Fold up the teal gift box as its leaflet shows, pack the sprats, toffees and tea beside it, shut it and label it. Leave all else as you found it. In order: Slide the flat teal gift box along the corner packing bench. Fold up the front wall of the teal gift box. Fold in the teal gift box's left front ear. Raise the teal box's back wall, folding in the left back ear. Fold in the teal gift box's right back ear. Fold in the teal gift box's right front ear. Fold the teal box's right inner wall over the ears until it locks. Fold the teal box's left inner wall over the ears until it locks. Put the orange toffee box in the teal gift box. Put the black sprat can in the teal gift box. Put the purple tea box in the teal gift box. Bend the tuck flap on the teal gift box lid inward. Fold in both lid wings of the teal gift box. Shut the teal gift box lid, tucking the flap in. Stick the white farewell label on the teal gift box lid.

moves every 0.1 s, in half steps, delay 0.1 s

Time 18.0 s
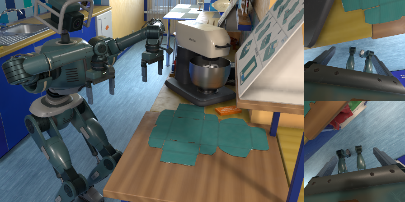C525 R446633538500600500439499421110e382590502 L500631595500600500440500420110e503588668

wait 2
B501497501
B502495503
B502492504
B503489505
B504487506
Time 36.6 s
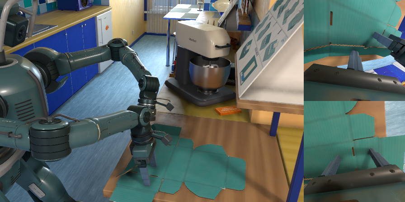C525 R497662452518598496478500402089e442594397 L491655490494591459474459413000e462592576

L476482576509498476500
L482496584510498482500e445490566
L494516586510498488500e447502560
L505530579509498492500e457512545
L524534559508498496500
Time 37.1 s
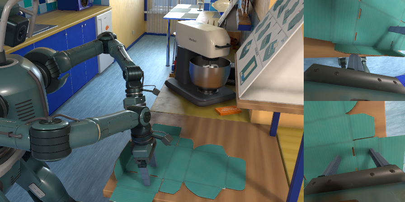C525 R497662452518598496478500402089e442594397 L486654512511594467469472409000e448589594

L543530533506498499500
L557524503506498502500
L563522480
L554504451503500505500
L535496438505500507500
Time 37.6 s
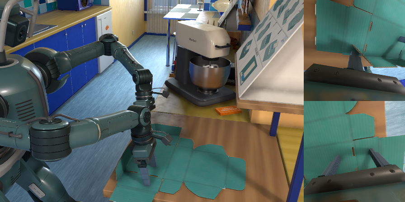C525 R497662452518598496478500402089e442594396 L497658514512595471470475408000e450591593

L512498432507500511500
L492500431508498512500e539482434
L473504439508498512500e528482448
L463506454507500511500e518488463
L474502476
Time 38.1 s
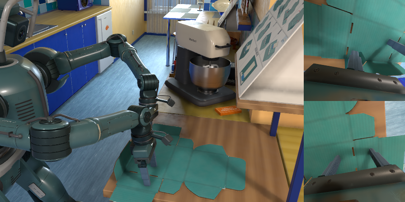C525 R497662452518598496478500402089e442594397 L495657498503597477473479406000e461587576

L495496496500500503513
L532490518500500500500
L560486534503500497526
L579494537506498499500
L585504532510498503523
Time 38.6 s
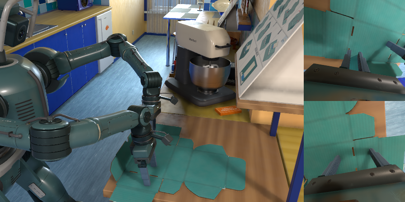C525 R497662452518598496478500402089e442594397 L501655501502598479473480406026e462587575

L576508518512496505500
L557508506510494503522e517500457
L550506500509492502500e514496457
L549504497507492501522
L545506496507492501500
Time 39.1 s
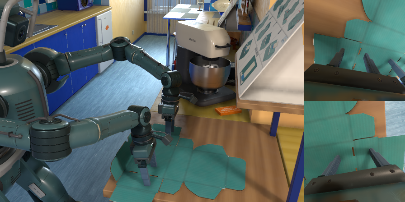C525 R497662452518598496478500402089e442594397 L517655505500599488479488403064e466588565

L545508496507492501517
L544512494507494501500
L539516493506496499507
L532526493506498499500
L525530492
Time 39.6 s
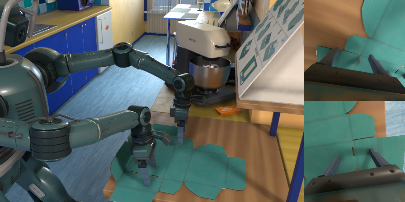C525 R497662452518598496478500402089e442594397 L527658504500600493484493402090e470591554

L515530494503500500500
L510526498
L505522497
L504516498
hold
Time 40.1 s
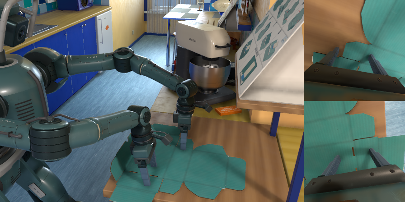C525 R497662452518598496478500402089e442594397 L530663503500600495484495401091e471595549

hold
L505512494
L505510491497502500500
L506508484
L503506477
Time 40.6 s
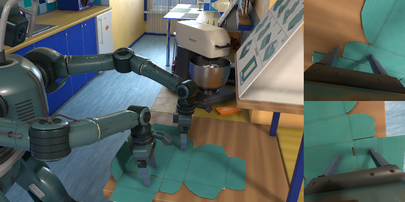C525 R497662452518598496478500402089e442594397 L530663503500600497484497401091e471595548

L502506476
L499506479
L500504484496502502500
L500502487
L500498487
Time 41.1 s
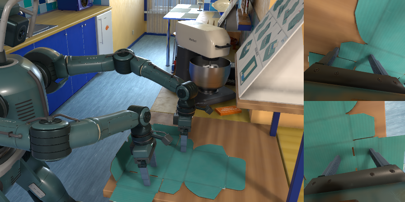C525 R497662452518598496478500402089e442594396 L530663500500600496483496401092e471595546

L500494487494502501500
L500488487493500502500
L501486486493500502500e497490503
L500482484490500502500e499486504
L500478482490500502500
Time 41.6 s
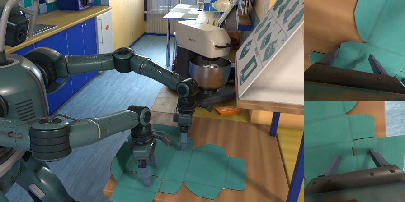C525 R497662452518598496478500402089e442594396 L530660499500600494483494402092e471594547

L498478480489502504500
L496476476489502504500
L496476473489500504500
L498482475489500504489
L500492487489500504500
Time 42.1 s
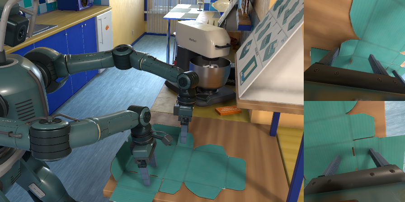C525 R497662452518598496478500402089e442594396 L529653497498599487483487402092e470591548

L504502501492500504479
L509514518495502503500
L514524530495502503486
L513534531495500503500
L509538520495500503497
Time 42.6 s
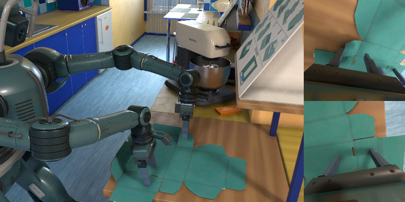C525 R497662451518598496478500402089e442594397 L530654502495598483483482403060e470593550

L505532504489500504500
L499518489486502504491
L497500482486502504500
L493484471489502504485
L495480472496502502500e501486493
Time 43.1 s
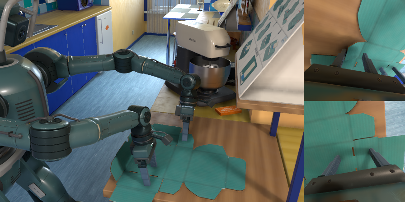C525 R497662451518598496478500402089e442594396 L530657502493596473483473405046e470598554

L499484473504504498480e502482481
L506496477515506494500e505484463
L515510479525508492485
L522514479529508490500
L528514482528508492500
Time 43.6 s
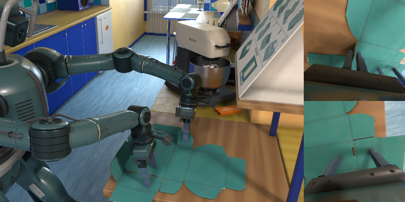C525 R497662451518598496478500402089e442594396 L531655496496599485477485404012e471594546

L527514486521506494500
L520512491515504494500
L512508495508502496500
hold
hold
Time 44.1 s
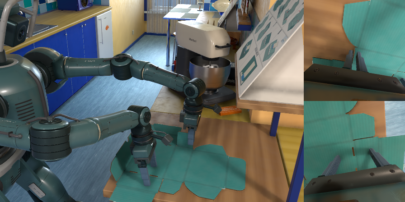C525 R497662451518598496478500402089e442594397 L535657494500600500473500404012e471596531

hold
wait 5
L503506500502500501496
hold
L504504498500500500497
L504504498
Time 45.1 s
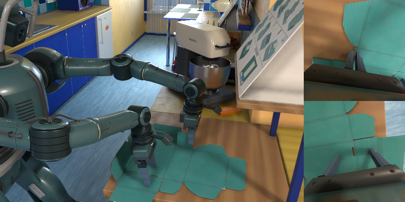C525 R497662451518598496478500402089e442594397 L535657494500600500473500404007e471596531

L504504498500500500497
L503502500498500496500
L500498500496500489500
L497494503495500481504
L495490503495500478500
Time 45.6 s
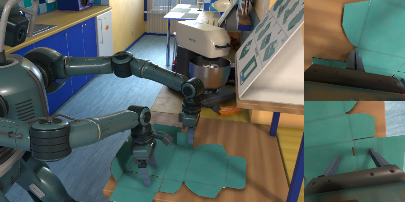C525 R497662451518598496478500402089e442594397 L535657494505600498473500404002e471594536

L489488507495500481500e492462560
L484486507496500486500
L476484506496500492500
L472486508500500497500
L468490507
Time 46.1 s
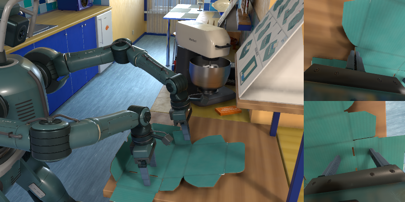C525 R497662452517598497479500402089e442594396 L532653495523597493473500404003e469586552

L467494509502502504500
L465500508
L464506509
L464512509
L467520509
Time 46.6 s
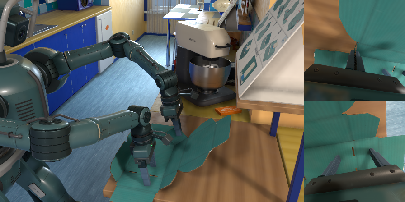C525 R497662452517598496480500402089e442594396 L524650497525596493474499403003e466582560

L467526509e495496512
L467532509
L471536507
L475542508503502505500
L482546506501502498500
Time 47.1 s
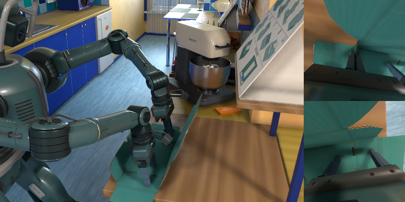C525 R497662452518598496480500402089e442594396 L516652499525596493474500404003e464580565

L486550504498502493500
L495552503496500486500
L502552501495500481500
L504548501496500486500
L504550501498500493500e504512498
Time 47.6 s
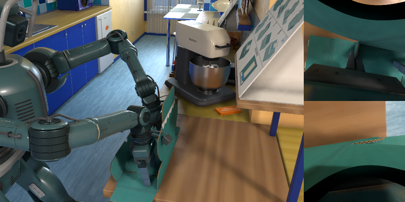C525 R497662452518598496480500402089e442594396 L512659500538592489473500404003e463582569

L504546501e505514497
L504540501e505514497
hold
hold
R498532493 L504538501502500504490
R498522493503504503485
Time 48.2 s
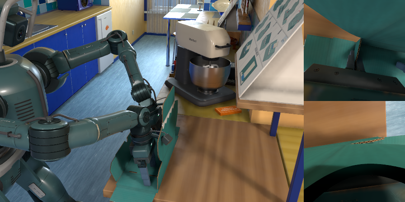C525 R497662452518598496480500402089e442594396 L512661500543589488473500404003e463583570

R490502490508504499500
R480482486517502498472
R472464484526500493500
R468452479533498488472
R473456470539498488500
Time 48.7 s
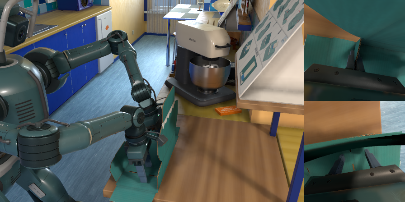C525 R493658449521598507479511403058e437593387 L512661500543589488473500404003e463582570

R485462462540496489469
R502474450542494490500
R518482440545492493469
R529486433545490493500
R534490434543490492500
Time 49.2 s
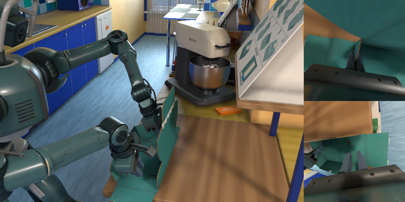C525 R489648438529585543487548413014e417599365 L512661500543589488473500404003e463582570

R546506447535494492500
R559524463522496495500e512532510
R566540490511498499500e541526529
R565550509e548522537
R544546531498500499500
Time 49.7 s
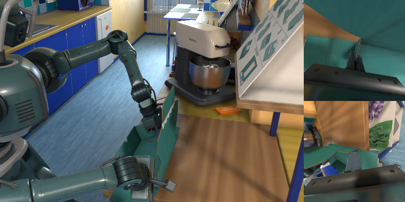C525 R502650426530569566494571429000e416610365 L512661500543589488473500404003e463582570

R520534542495500496500
R492520538489502494500
R471510525482504490500
R465504518473506488500
R469502519469508490500
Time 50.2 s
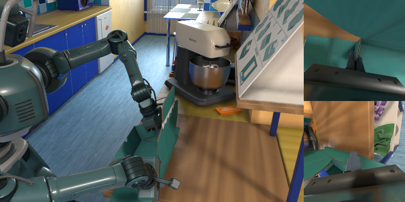C525 R504657434534572561496565424000e419610367 L512661500543589488473500404003e463582570

R475502521468508492500
R480502525467510493500
R482502534467512496500
R484502544467512502500
R494502555472512505500
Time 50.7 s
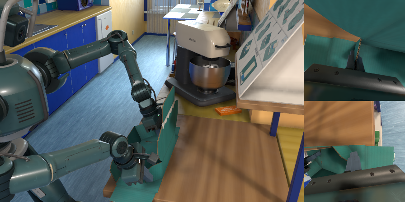C525 R496656441545583533494540409000e421599369 L512661500543589488473500404003e463582570

R503502562478512508500
R519504562485508509500
R532504558490506510500
R545506545494504511500
R550506531497502510500
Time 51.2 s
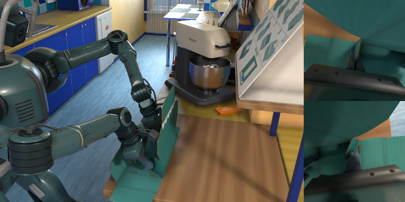C525 R498656456542590512483521404000e437593387 L512661500543589488473500404003e463582570

R538506513502500517500
R522504505506500521500
R510504500506500515500
hold
hold
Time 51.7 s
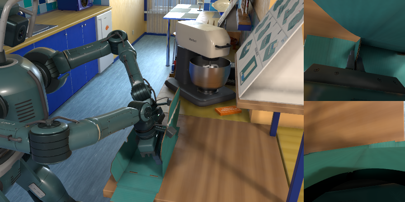C525 R505656461530595513480519404000e442595396 L512661500543589488473500404003e463582570

R500504497501500498500
R491504492501500496500
R473504480500498487500 L503538503
R457502467499498479500e463484438
R452496448502498481500e449486424
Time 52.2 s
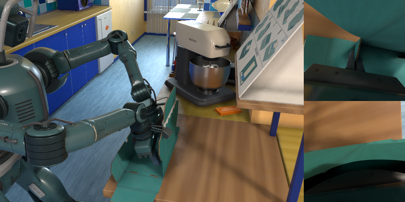C525 R501656459534593513482521404000e439594391 L512661500543589488473500404003e463582570

R451490434506496492500e437494416
R448482428508496506500e433492424
R441476433507498514500e433488434
R427484447503500515500e437490445
R413498461498502512500e442494454
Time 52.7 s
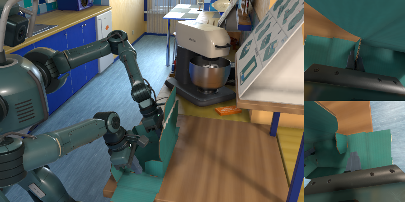C525 R486652442538590519485526405000e423591371 L512661500543589488473500404003e463582570

R406508485495502503500e455496470
R411512510493502496500
R428512539492502494500
R451508563494500492500
R482506584497500495500
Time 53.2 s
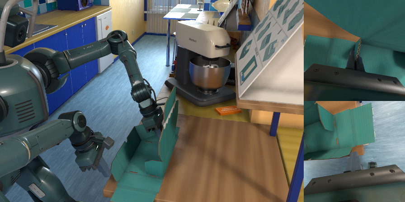C525 R463652441539591514483522404000e414590365 L512661500543589488473500404003e463583570

R509506593
R532504578
R543502554
R548502527e524494533 L503538503500502503500
R549504510 L503538503498502499500
